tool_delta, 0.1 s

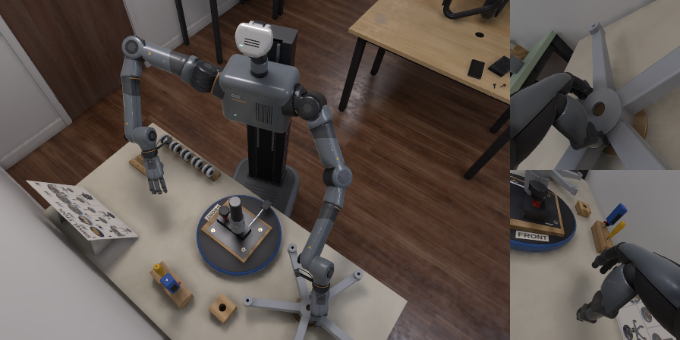R -415 1312 777, 0 100 0, 19 0 -98, 77, tips 17 0 124, 28 93 125, 6 93 124, -17 94 121. L 215 1463 278, 0 100 0, 2 0 100, 65, tips 15 -6 123, 27 -82 125, 6 -93 124, -13 -42 57. Base. Camera 1516, -1 84 54, 100 1 0

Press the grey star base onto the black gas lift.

R500500500t500500500i500500500m500500500r500500500 L501499498500500500485t508445483i498527495m500529494r500499500 B500500500
